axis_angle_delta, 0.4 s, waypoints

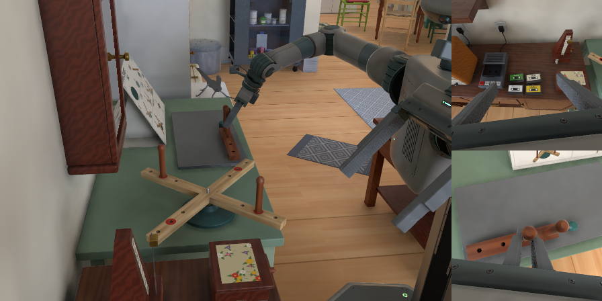R 601 -463 91, 46 -9 -88, -19 -98 0, 16. L 360 497 408, 65 20 -73, 31 -95 2, 128. Base. Camera 555 1034 743, 3 -89 -46, -100 -4 1

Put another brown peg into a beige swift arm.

right position: 0.7 6.1 4.6; rotation: 0.04 -0.03 1.00 2.1; gripper: 0.0
left position: 0.0 0.0 0.0; rotation: -0.14 -0.99 -0.03 0.1
base: 0.0 0.0 0.0
